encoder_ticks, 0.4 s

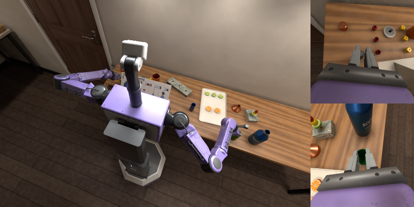R joints 122 132 47 111 0 76 53, 289 -706 109, 20 -67 -72, -96 -29 0, 23. L joints 94 93 55 118 40 26 30, 493 388 106, 67 -16 -72, -24 -97 0, 17. Torso joints 834. Base. Camera -336 -223 1204, 51 15 -85, 33 -94 3
3434,3547,2586,3308,2049,2917,2655,23,3123,3109,2673,3388,2505,2348,2384,17,834,0,0,2048

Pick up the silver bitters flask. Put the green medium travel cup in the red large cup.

3417,3545,2622,3329,2064,2942,2632,26,3123,3109,2674,3388,2508,2347,2382,10,834,0,0,2048
